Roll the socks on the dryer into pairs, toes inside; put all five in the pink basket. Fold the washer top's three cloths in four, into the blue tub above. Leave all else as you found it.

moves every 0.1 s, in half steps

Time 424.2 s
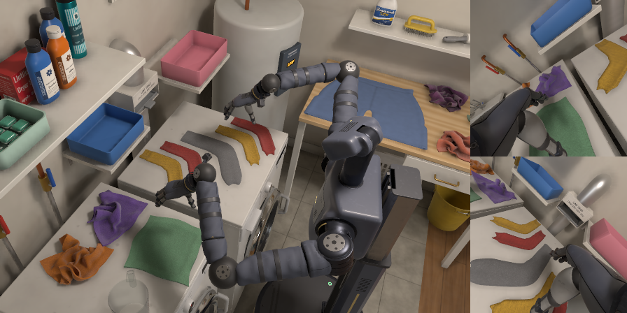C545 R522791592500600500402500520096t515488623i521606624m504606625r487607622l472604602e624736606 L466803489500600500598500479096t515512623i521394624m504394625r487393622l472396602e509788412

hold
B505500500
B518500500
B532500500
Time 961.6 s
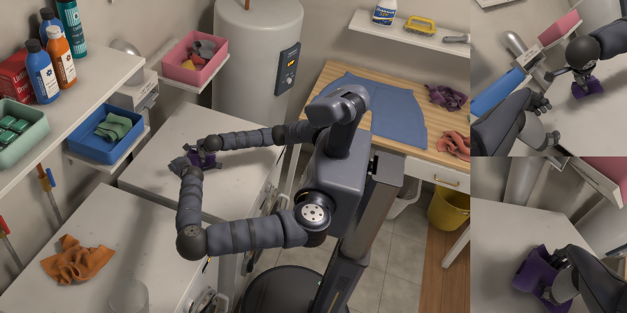C545 R482838578494600502475496597038t516524624i521576625m504578625r487577622l473578609e565803583 L470806525495596529544528414045t515483624i521423625m504423625r487422622l472421609e486750412

R502502498500500500500t500508499i500493499m500494500r500494500l500495500
Rt500507499i500493499m500495500r500494499l500495500
Rt500507498i500493499m500495499r500495499l500496500
R500504500502500500500t500508498i500493499m500496499r500495500l500496500
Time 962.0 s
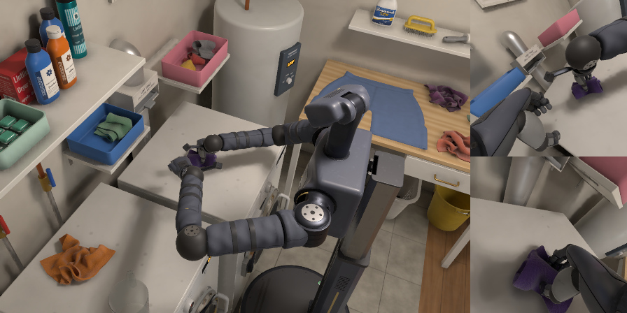C545 R482838578494600503475496597028t516528623i521571625m504573625r487570622l473572609e565803583 L470806525495596529544528414045t515483624i521423625m504423625r487422622l472421609e486750412

Rm500496499l500497500
Rm500497500
R500502500500500502500i500495499
Rt500508498i500495499m500497500r501498499l500499500
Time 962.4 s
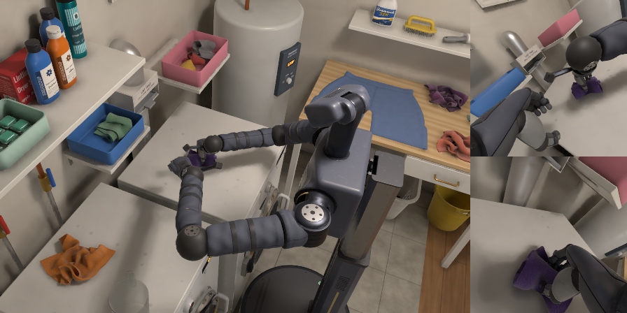C545 R482838578493600504475495597026t516529623i521569625m504571625r487568622l473569609e565803583 L470806525495596529544528414045t515483624i521423625m504423625r487422622l472421609e486750412

Ri500494499r501497499
Rl500499500
Rl500499500
Rm500497499r500498500
Rl500499500
R500500498t500508498
R500490498504498500500i500495499 L499498492500498500500e501496492
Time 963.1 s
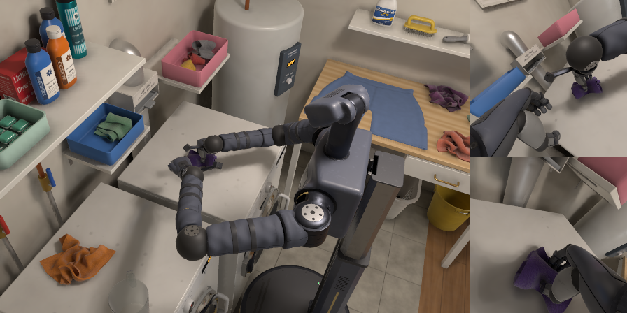C545 R482837578493600504475494597023t516530623i521568625m504569624r488566622l472567609e566803583 L470806525495596529544528415045t515483624i521423625m504423625r487422622l472421609e486750412

R500476498506498502500 L501496482e503492486
R500462498508496501500r500498500l500499500 L502494470500496500500
R502454498510494501500i500495499 L503492464500496500500
R502448498510490503500 L503490460500496500500
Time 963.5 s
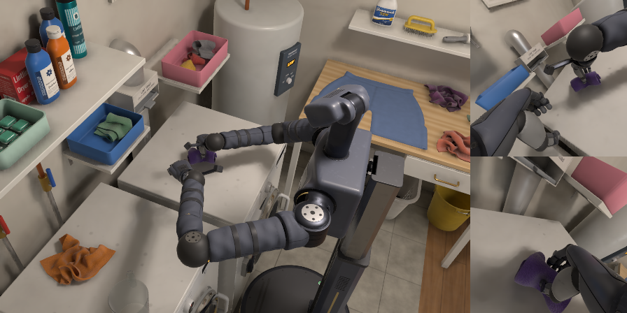C545 R482829578492599511471487595022t517531623i521567625m504568624r488565622l472566609e564802585 L470805518494596528546528416045t515483624i521423625m504423625r487422622l472421609e488749406

R500442498510486503500 L505490458500496500500
R498434498512482503500e494472523 L505490456500494500500
R498430496512480503500e496470526 L503490458
R500432496510478503500e498472524 L503492460500496500500
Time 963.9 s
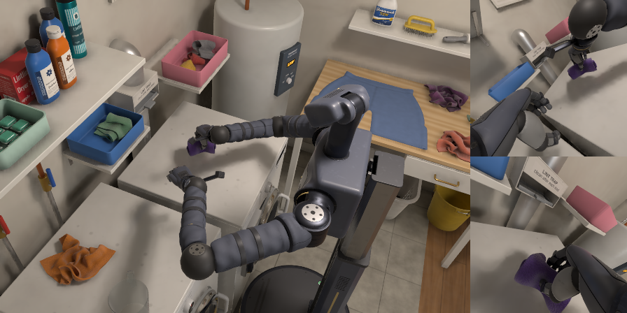C545 R482814578487598518459478588021t517531623i521567625m504568624r488565622l472566609e563796589 L471803509493596528549528418045t515483624i521423625m504423625r487422622l472421609e491748397

R500438496510478503500 L503492464500496500500
R498450496508482503500 L502492474
R498464496506486502500 L503494482500498500500
R500482500 L501500490
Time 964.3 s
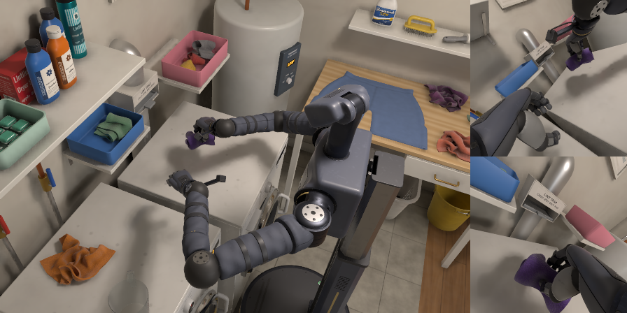C545 R481804577483596521448473581021t518532623i521567625m504568624r488565622l472566609e563792593 L472801503492596528551528419045t515483624i521423625m504423625r487422622l472421609e494748391

R500494502m500498500
R500500500500500502500 L500500500
R500500500t498507499
hold
Ri500494499r500498500l500499500
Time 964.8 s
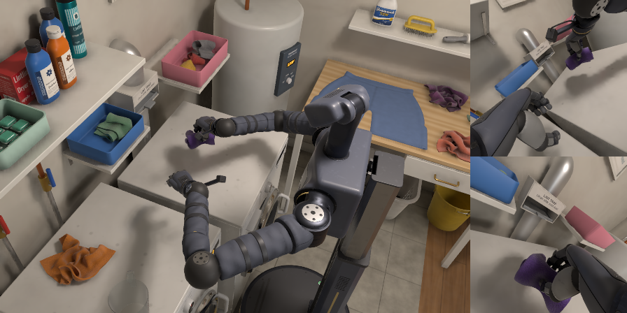C545 R481804577482596521449472581020t518532623i521567625m504567625r487564622l472565609e563792593 L472801503492596528551528419045t515483624i521423625m504423625r487422622l472421609e494748390

Rt498508498m501497500
Ri500493499r500497499l500498500
hold
Rt498509497m500497499
Ri500493498r500498500l500499500
hold
Rr500498500
hold
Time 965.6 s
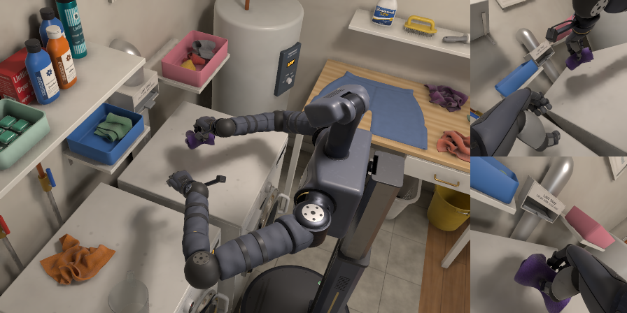C545 R481804577482596521449472581019t518532623i521566625m504566625r487563622l472563609e563792593 L472801503492596528551528419045t515483624i521423625m504423625r487422622l472421609e494748390

hold
hold
R496482506504496502500
R493462513506492504500
R489446517508490503500
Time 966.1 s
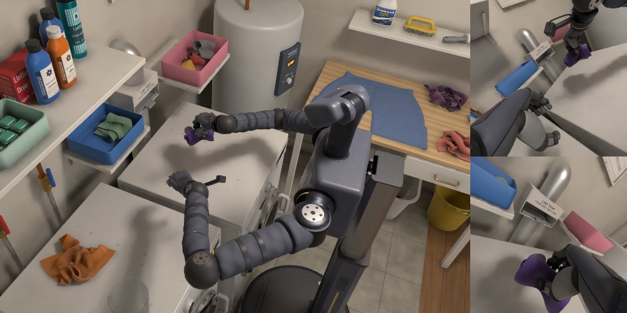C545 R480798579480595524446469578019t518532623i521566625m504566625r487563622l472563609e563790594 L472801503492596528551528419045t515483624i521423625m504423625r487422622l472421609e494748390

R487438519512488505500t498509498
R486430523513488507500e498462522
R484426525513488509500e500460524
R484426525513486509500e502464522
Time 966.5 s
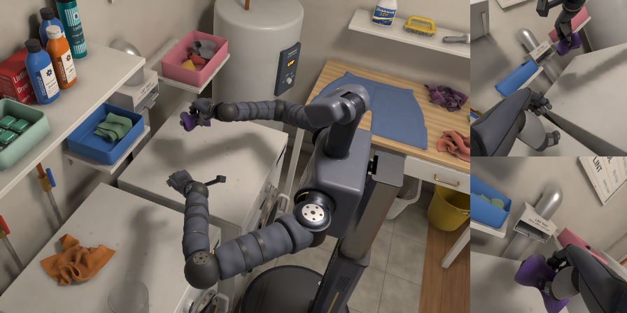C545 R476783585472591531441459569019t518532623i521566625m504566625r487563622l472563609e562782599 L472801503492596528551528419045t515483624i521423625m504423625r487422622l472421609e494748390

R486428525513486509500m500497499l500499500e503468520
R486430523513486509500e505470518
R488436521511488509500e505472514
R489448517509492507500i500493498r500498499
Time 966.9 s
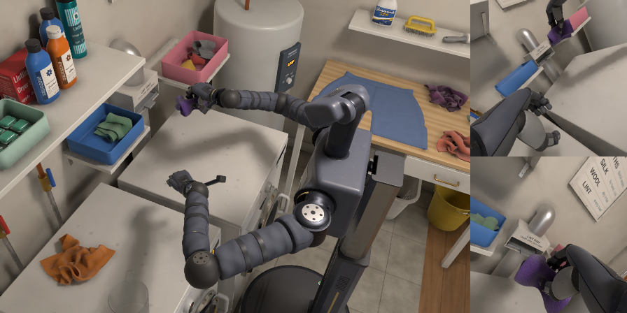C545 R473768590463586535438449560018t518532623i521566625m504566625r487563622l472562609e563775603 L472801503492596528551528419045t515483624i521423625m504423625r487422622l472421609e494748390

R493462513506494506500
R496480506
hold
Rt498509497
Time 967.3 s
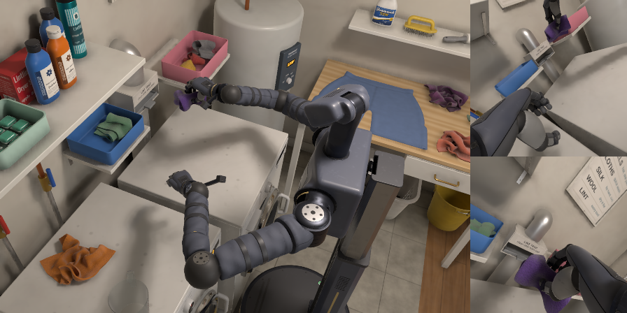C545 R472764591461585536438447558018t518532624i521566625m504565625r487562622l472562609e563773603 L472801503492596528551528419045t515483624i521423625m504423625r487422622l472421609e494748390

R500500500
hold
B500500502
R500500500500498500500 B500500512
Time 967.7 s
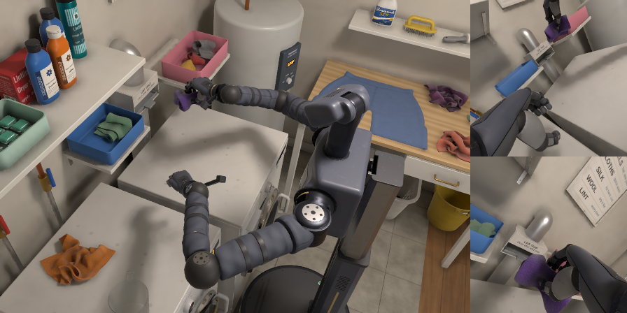C545 R471764591461585536438447557018t518533623i521566625m504565625r487562622l472562609e563773603 L472801503492596528552528419045t515483624i521423625m504423625r487422622l472421609e494748390

B500500528
R498498496 L498500496 B500500545
R497498492 B500500556
R497498492502500500500 L500500494 B500500564
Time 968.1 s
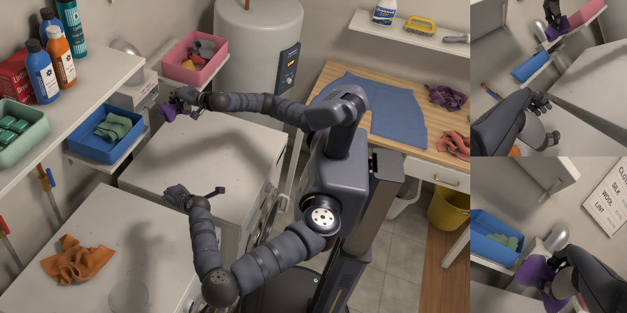C545 R456764570456585529430447547018t519533623i521566625m504565625r487562621l472562609e548773598 L469801483488596527563528427045t515483624i521423625m504423625r487422622l472421609e506747378

B500500567
B500500566
Ri500493499 B500500560
B500500551
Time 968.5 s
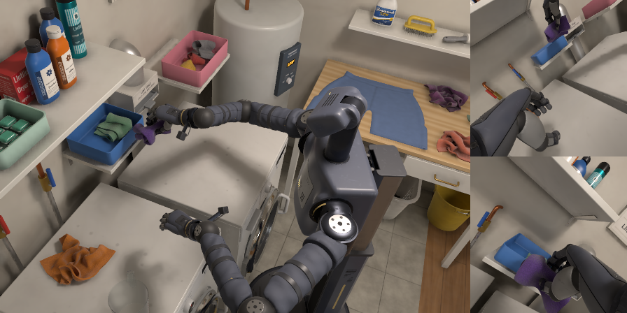C545 R441764540451585521422447533018t519532623i521566625m504565625r487562621l472562609e524773584 L470801457483596524576528441045t515483624i521423625m504423625r487422622l472421609e528747360

B500500538
B500500523
R502500506i500492498
R503500508 L498500506
